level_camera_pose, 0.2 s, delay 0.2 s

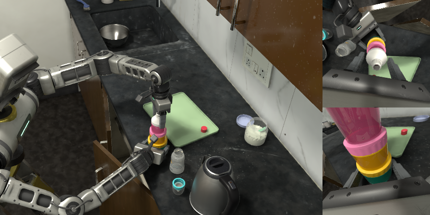R 28 1182 1159, 33 39 86, 93 0 -36, 78. L 30 1044 1163, 0 100 0, -33 0 94, 65. Base. Camera 1207, 2 65 76, 100 -4 0
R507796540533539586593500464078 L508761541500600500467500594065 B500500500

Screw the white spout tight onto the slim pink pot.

R507796540533539586593500464069 L508761541500600500415500553065
